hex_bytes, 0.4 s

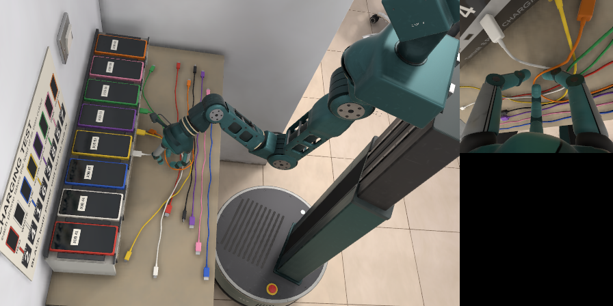R 11 1195 615, -23 97 -12, 85 26 45, 24, tips 0 -20 152, 17 10 153, -17 10 153. Base. Camera 1228, 15 87 47, 99 -17 0

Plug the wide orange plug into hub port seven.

800809823800800800D958008257F97E07EB8008207EB800800800800
